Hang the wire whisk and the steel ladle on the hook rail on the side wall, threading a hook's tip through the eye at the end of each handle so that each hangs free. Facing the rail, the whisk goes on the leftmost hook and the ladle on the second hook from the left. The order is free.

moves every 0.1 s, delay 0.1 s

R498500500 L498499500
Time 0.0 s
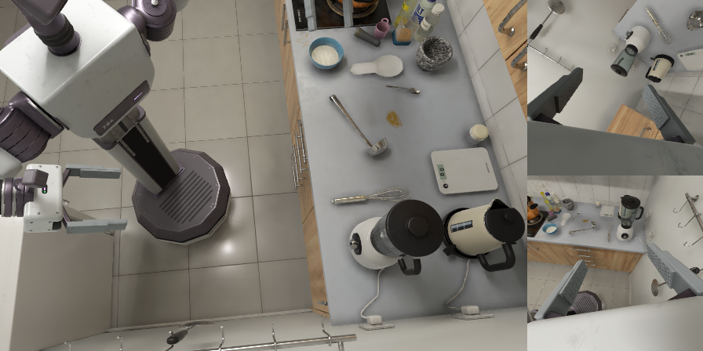C572 R433658287584553513530474408104e330652247 L541677400515555418587532538104e476660483

R498502500 L498501500
R498507500e501507500 L498506500e501507500
R498514500e501515500 L498514500e501516499
R498522500e501523500 L498522500e501524499
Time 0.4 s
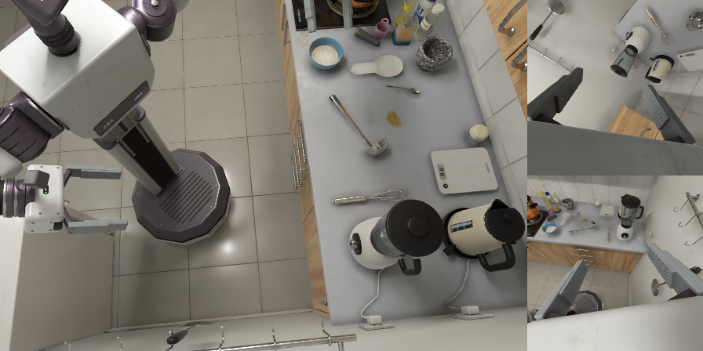C572 R433660287584553513530474408104e330652247 L541679400515555418587532538104e476660483

R499528500e499528500 L499528500e500527500
R499532500e498530500 L499531500e499527501
R498529500e499528500 L498528500e499527501
R497526500e500527500 L498526500e500526500
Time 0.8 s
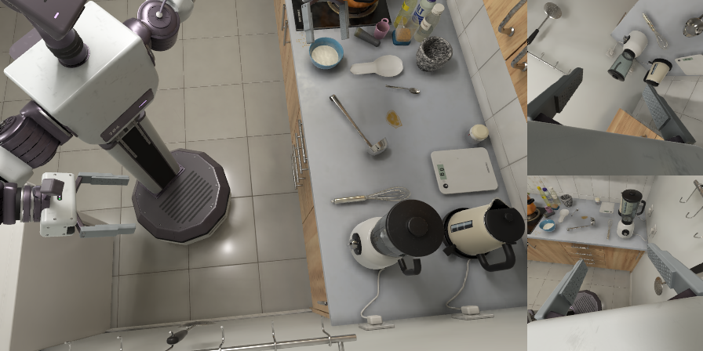C572 R433671287584553513530474408104e330662247 L541690400515555418587532538104e476670483

R497525500e500526500 L498525500e500526500
R498524500e501525500 L498524501e501526499
R499525500e501525500 L498524500e501526500
R499525501e501525499 L498524500e501526500
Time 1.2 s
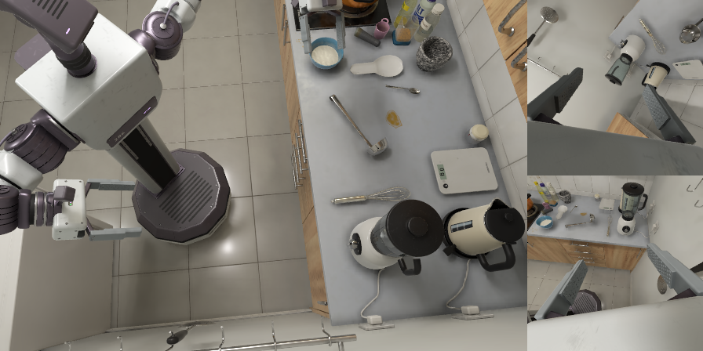C572 R433680287584553513530474408104e329672247 L541699400515555418587532538104e475680483

R498524501e501524499 L498524500e501524500
R498520500e501522500 L498520500e501522499
R498516500e502520500 L498516500e503522498
R498510500e503514500 L498509500e503516498
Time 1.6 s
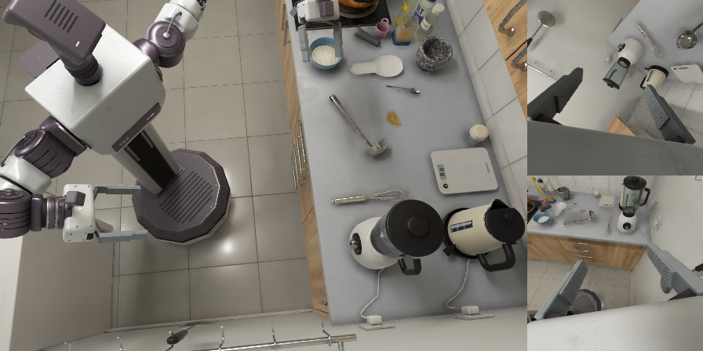C572 R433689287584553513530474408104e330681247 L541708400515555418587532538104e476689483

hold
L499499500
hold
hold
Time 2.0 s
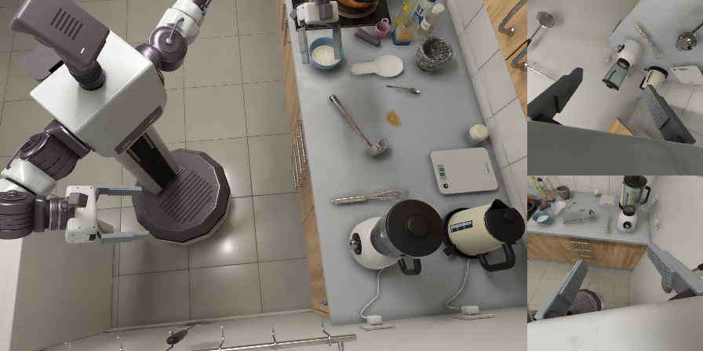C572 R433690287584553513531474408104e330684247 L541710400515555418587532538104e476693483

L499501499500500500460
L504507494501498501460
L510514488502497502460
L519525479503494503460
L525533472504492504460
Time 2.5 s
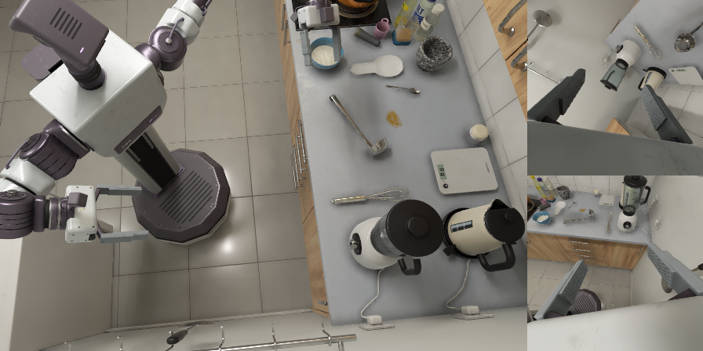C572 R432690287584553513530474408104e330684247 L543712398516556419586533540091e478693482

L530541465505489505467
L532546462506488505500
L533548460506487505500
L532549459506486505500
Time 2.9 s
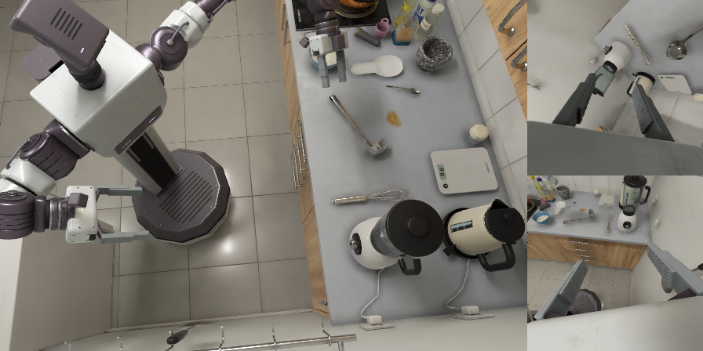C572 R433691287584553513530474408104e330684247 L554726386521562425578535551056e490700474

L531549459507485505500
L530550459507484505500e535529453
L529549458508484505500
L528549458509483505500
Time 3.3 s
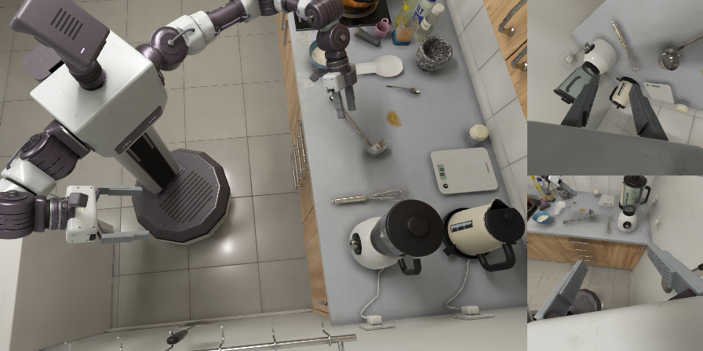C572 R433691287584553513530474408104e330684247 L566745371529570434565536567049e504711458

L526548457510483505500
L525548457510482504500
L522549456511481504500
L519548456512480504500
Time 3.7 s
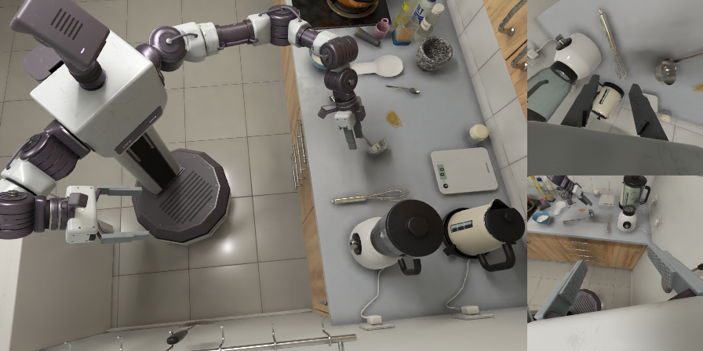C572 R433691287584553513530474408104e330684247 L577764355536579450547531583049e514720436

L514548455514479505500
L510546456515478505500
L503542460515477504500
L497537465514478502500
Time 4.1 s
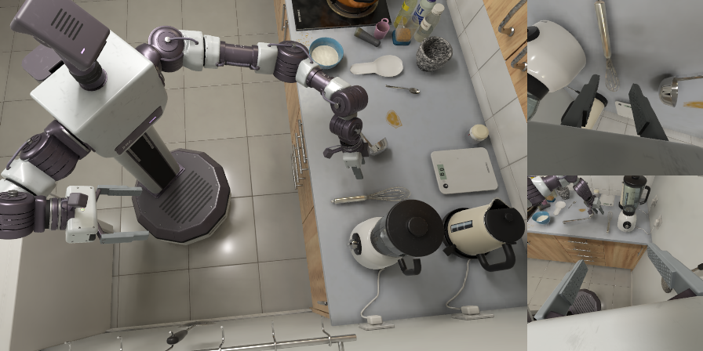C572 R433691287584553513530474408104e330684247 L583782338540588474522519596049e519723405

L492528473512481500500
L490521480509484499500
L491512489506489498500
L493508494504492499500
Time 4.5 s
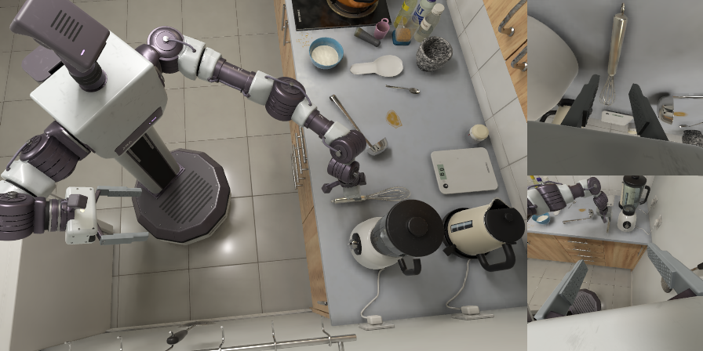C572 R432691286584553513530474408104e330684247 L581795326541591498497504600049e513722375

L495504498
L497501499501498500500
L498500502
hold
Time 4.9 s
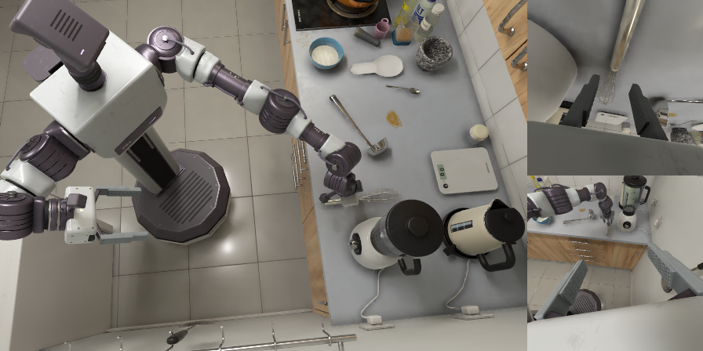C572 R432691287584553513530474408104e330684247 L580797324542591504490500599049e510721367

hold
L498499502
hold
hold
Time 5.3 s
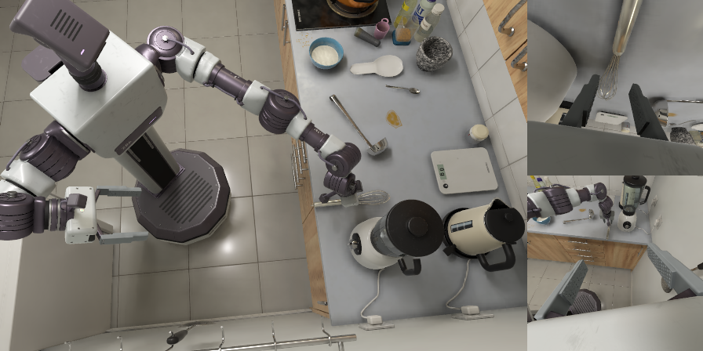C572 R432691287584553513530474408104e330684247 L580797324542591505489500599049e510721367

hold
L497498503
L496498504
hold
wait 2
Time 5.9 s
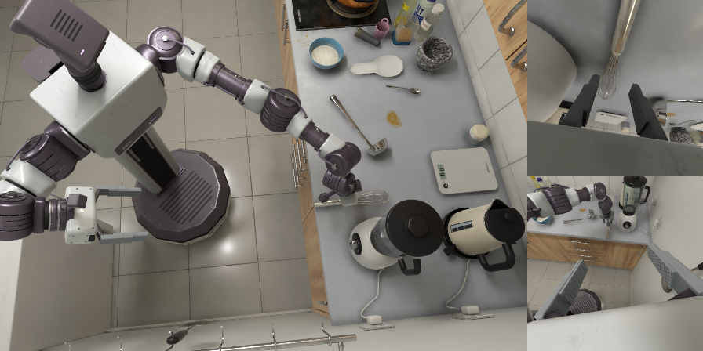C572 R432691287584553513531474408104e330684247 L579797325542591505489500599049e510722369

hold
L496505496499500499500
L491510490497500499500
L480513486496500501500
L471509486496501503500
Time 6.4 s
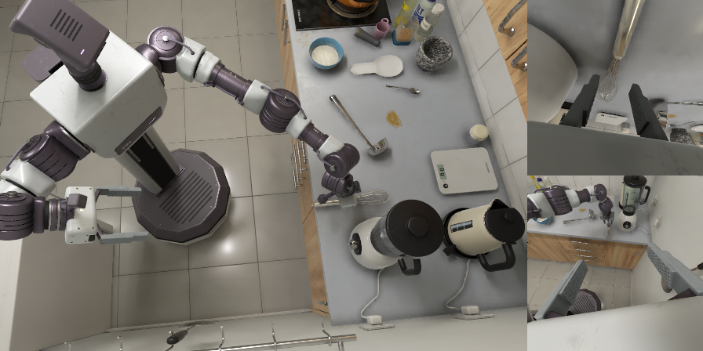C572 R432691287584553513530474408104e330684247 L578799323542590503489501599049e510724369

L466500493499501505500
L468492502501501506500
L476487507503500506500
L484490508
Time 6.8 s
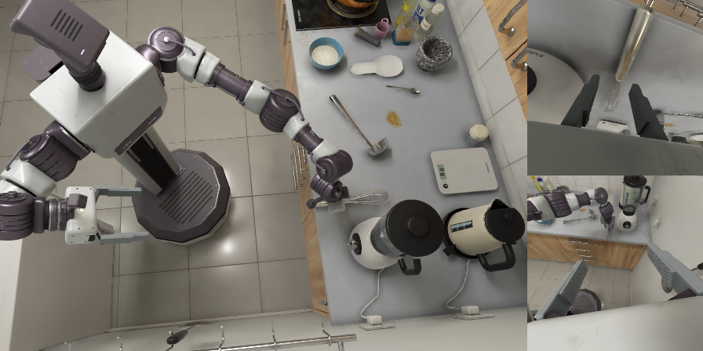C572 R432691287584553513531474408104e330684247 L567800319538592501490503599049e510727371

L490494505502500503500
L494497504
hold
hold
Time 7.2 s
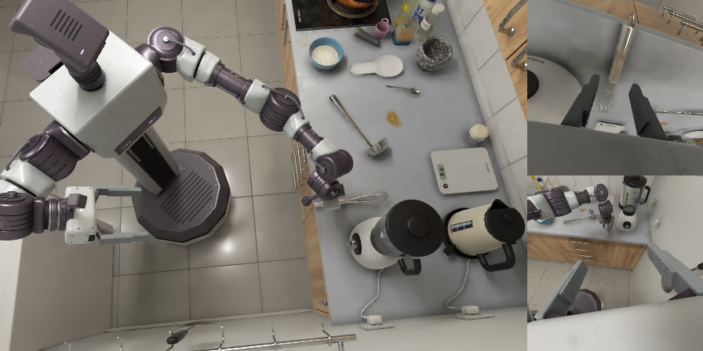C572 R432691287584553513530474408104e330684247 L563798321534594503490500600049e511726371

hold
L499499502
hold
L500499502
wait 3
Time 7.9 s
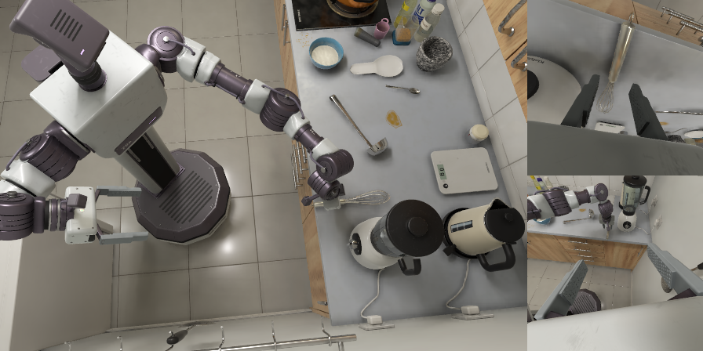C572 R432691287584553513530474408104e330684247 L563797321534594504490500600049e511725371

L495505501500500500494
L491511500500500500486
L487521500
L486527500
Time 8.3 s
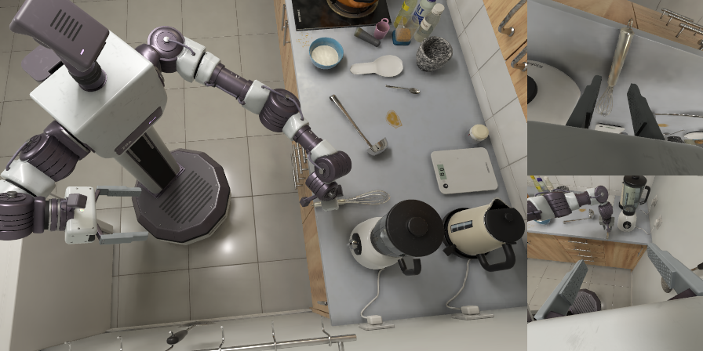C572 R432691287584553513530474408104e330684247 L561800321534594504490500600039e510727371

L488532501500499500500
L493530501
L497523501
L499516502
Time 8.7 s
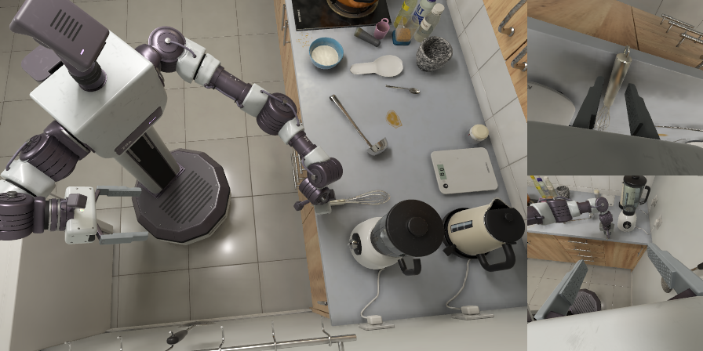C572 R432691287584553513530474408104e330684247 L558811320534594504489499599035e508733371

L500508502
L500504501499500500488
L500502501
L500502501
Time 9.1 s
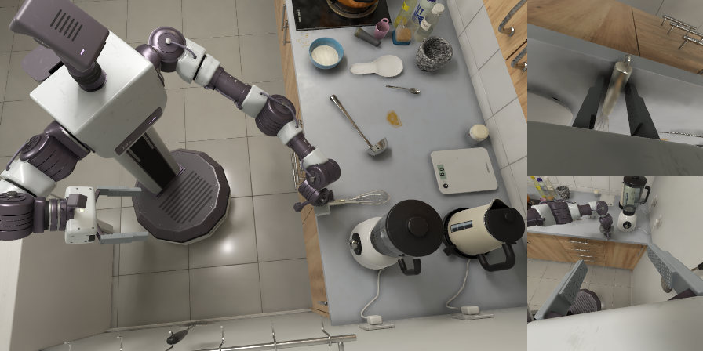C572 R432691287584553513530474408104e330684247 L558815320534594504489500599035e508736371

L500502502
hold
hold
hold
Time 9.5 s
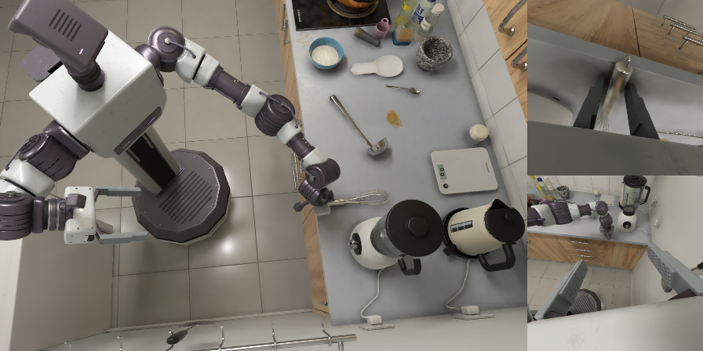C572 R432691287584553513530474408104e330684247 L558815320534594504489500599032e508736371

L500501502500500500490
L499500502500500500476
hold
hold
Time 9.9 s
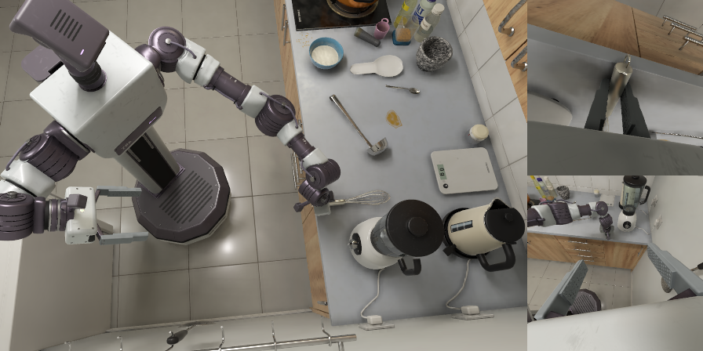C572 R432691286584553513530474408104e330684247 L558815320534594504489500599020e507736371

hold
L499496502
L499491502
L500482501
L500475501
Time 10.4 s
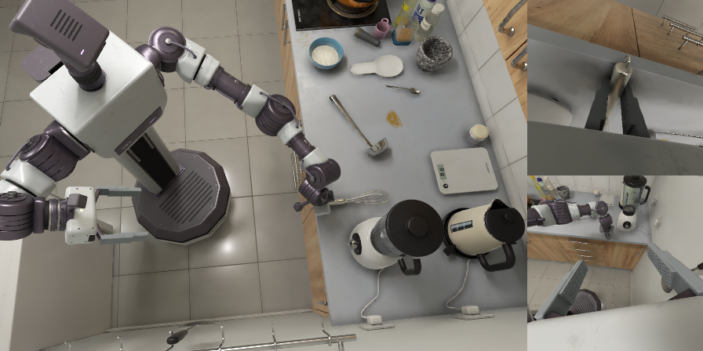C572 R432691287584553513530474408104e330684247 L558815321534594504489500599019e508735372

L499473501
L499477502
L499485501
L500492501
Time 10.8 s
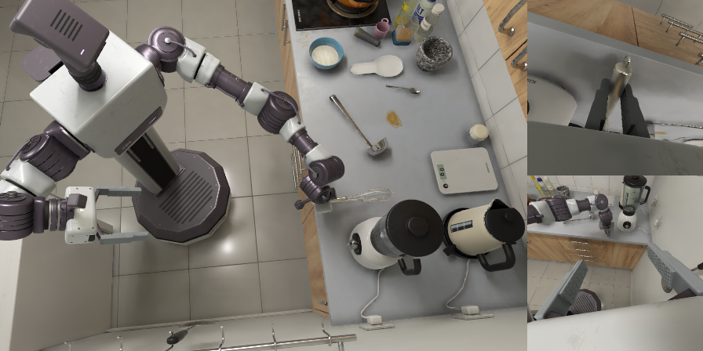C572 R432691287584553513530474408104e330684247 L558806321534594503489500599019e509732372

L499497501
hold
hold
L501496501497500497500
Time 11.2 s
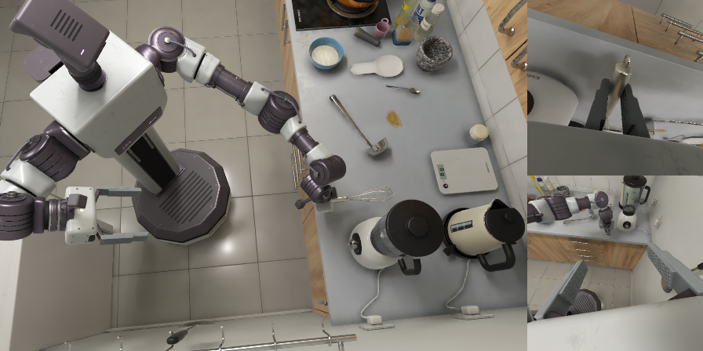C572 R432691287584553513530474408104e330684247 L558804320534594504489500599019e509730372

L503491498494499494500
L505483494489497490500
L506476489484495487500
L506468483481493484500
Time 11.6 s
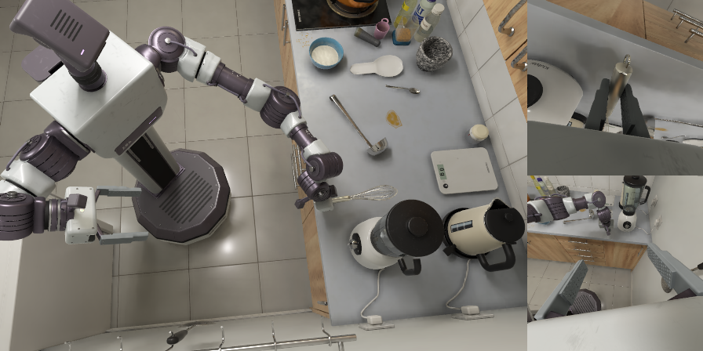C572 R432691287584553513531474408104e330684247 L560800319542591496487510599019e511732377

L506461477479491481500
L503454472478490481500
L500449469477489480500
L496445467478488481500
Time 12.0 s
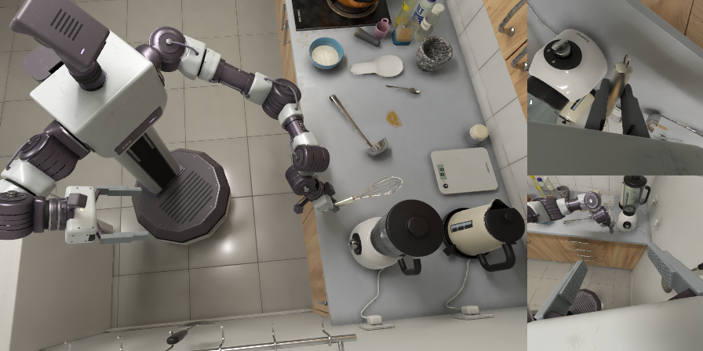C572 R432691287584553513531474408104e330684247 L562786310563575480482539590019e512736385

L493442467479487483500
L491439467480487484500
L489439469482487486500
L487440470484488488500
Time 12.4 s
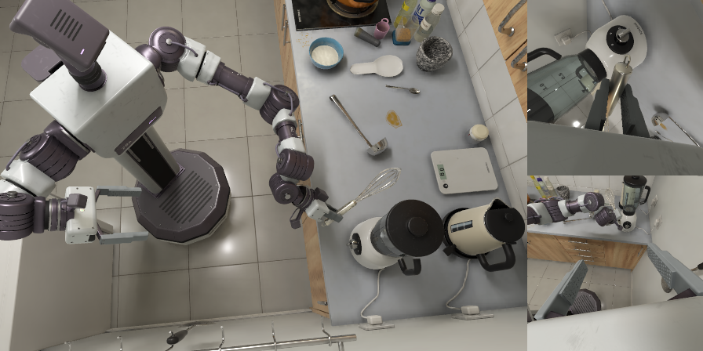C572 R432691287584553513530474408104e330684247 L560764297581553475480566573019e511736380

L485439470485488491500
L485440472487489493500
L484441472487490495500
L485441472488492496500
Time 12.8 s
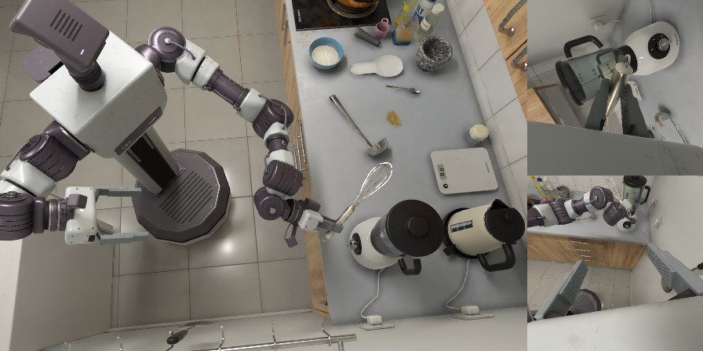C572 R432691286584553513530474408104e330684247 L555743286589540479478580556019e506733366

L485442471489494498500
L486443470490496500500
L487444469490498501500
L488445467490500502500
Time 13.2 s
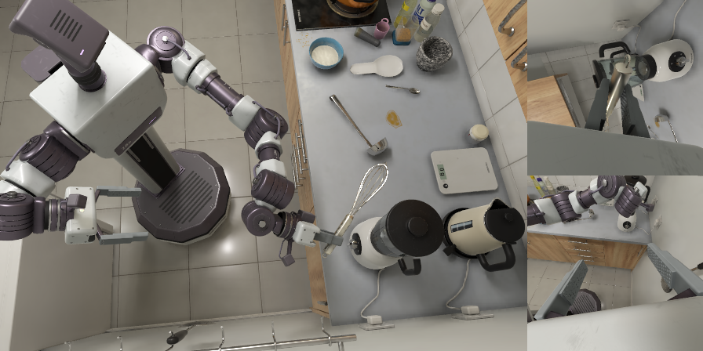C572 R432691286584553513530474408104e330684247 L550722274592536481475587542019e500722353

L488445466490501503500
L488445465490502504500
L488445465489503504500
L488445465489504504500
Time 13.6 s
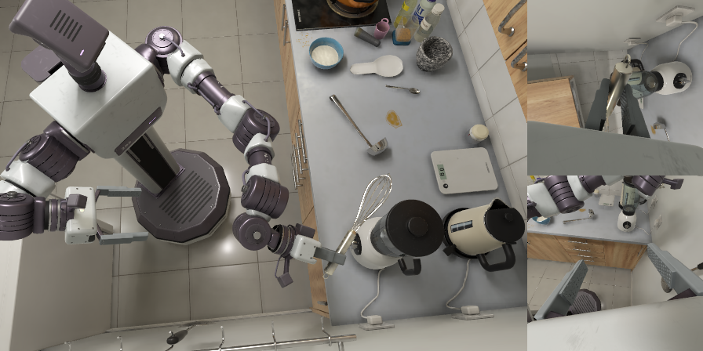C572 R432691286584553513530474408104e330684247 L545702260590537476471591531019e494704343

L488446465488505504500
L489451470489506503500
L490458475490505502500
L492469483492504501500
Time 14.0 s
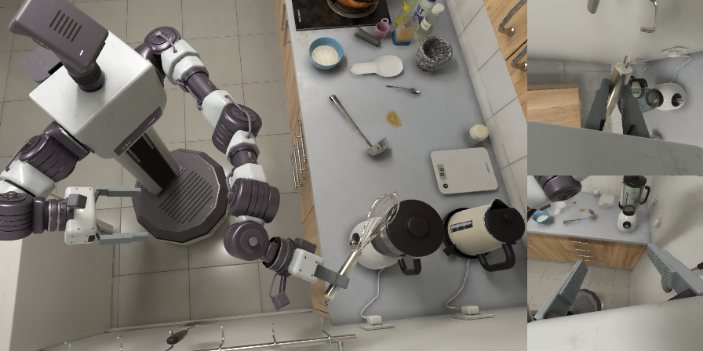C572 R432691286584553513530474408104e330684247 L541683247586537466468593520019e483686336

L494480489495503500500
L497489495497502500500
L499494499
L499498502499501500500
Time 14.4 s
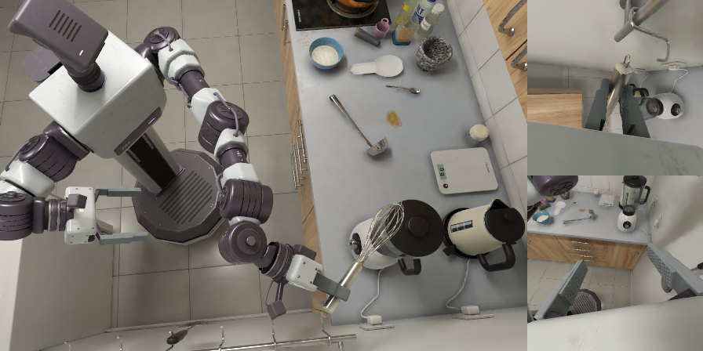C572 R432691286584553513530474408104e330684247 L539676242585536461467593515019e476679334

L499499503
hold
hold
hold
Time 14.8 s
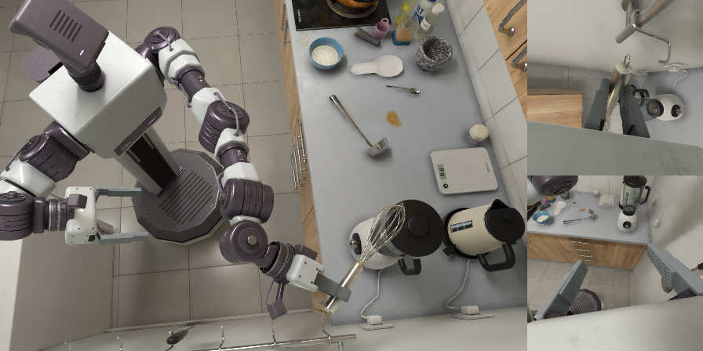C572 R432691287584553513530474408104e330684247 L540676242585536460468593515019e476679334

hold
R500499502
L499500504
L499500505
hold
L499500504
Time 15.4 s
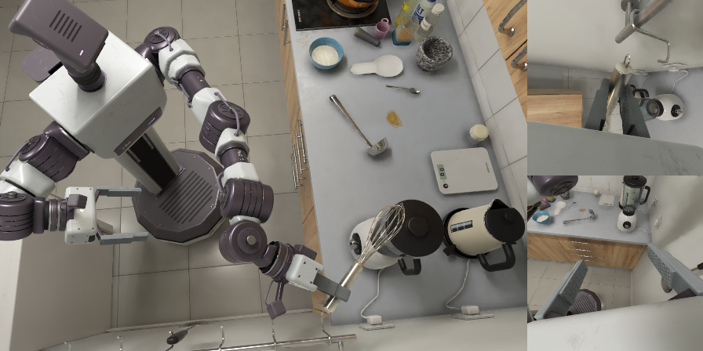C572 R432691286584553513530474408104e330684247 L539676242585536460468593515019e476679334

hold
hold
L500510501
L502521499
L503526498
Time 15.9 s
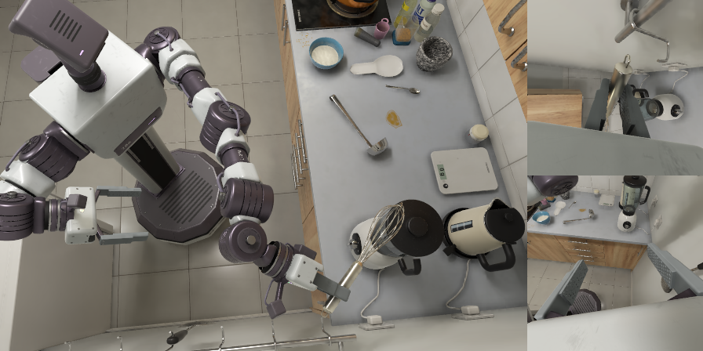C572 R432691286584553513530474408104e330684247 L539676242585536460468593515019e477680334

L503522499
L501515500
L499510501
L499504502
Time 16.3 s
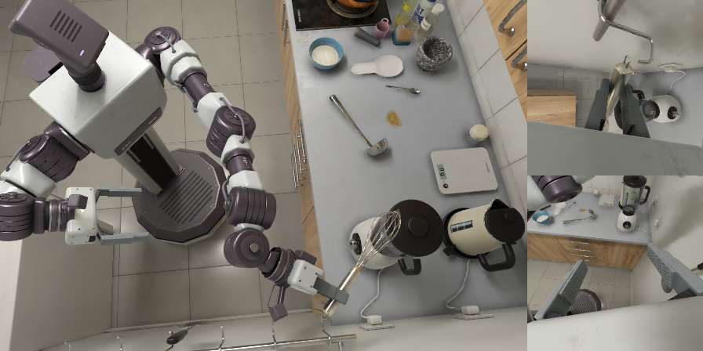C572 R433691286584553513530474408104e330684247 L541685240585536460467593515019e479686334

hold
L499500503
hold
hold
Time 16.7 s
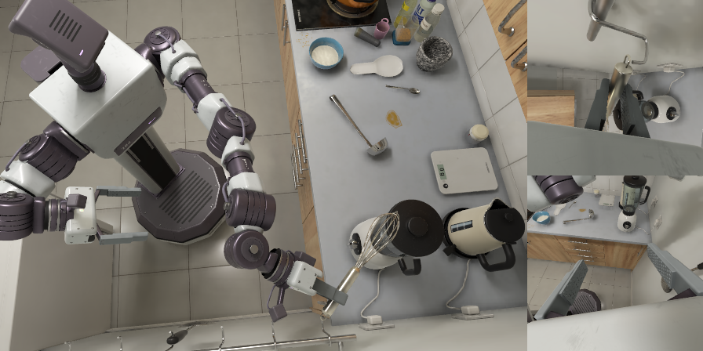C572 R432691286584553513530474408104e330684247 L541687240585536460468593515019e479686334

hold
hold
L499500504
L499502504
L499504504
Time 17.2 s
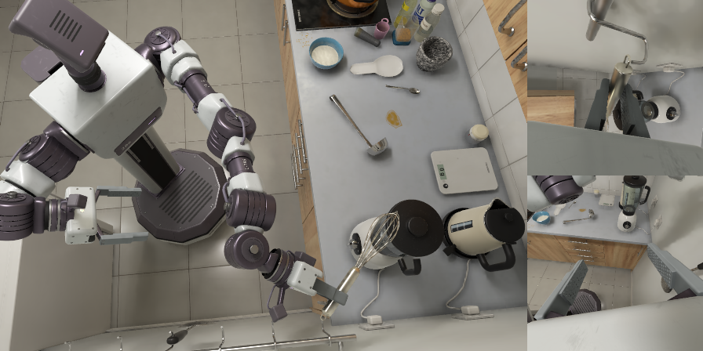C572 R432691286584553513530474408104e330684247 L541687240585536460468593515019e479687334

L499507503
L500508503
L500509502
L499508502497500502500
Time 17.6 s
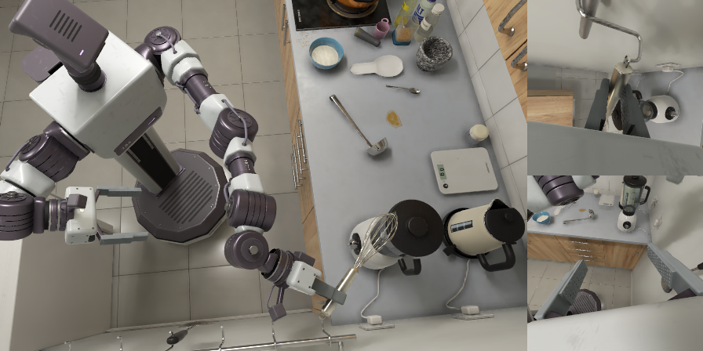C572 R432691286584553513530474408104e330684247 L540689240585536460468593515019e481689334

L498508502494499504500
L498508503490498507500
L497508502487498509500
L496509501484498512500
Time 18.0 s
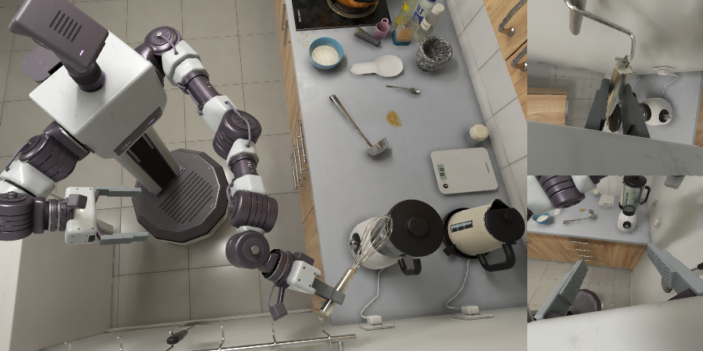C572 R432691286584553513530474408104e330684247 L540693240583537459463593508019e483692335

L496511500483498513500
L495511499483497514500
L494510499483497514500
L494510498482497514500
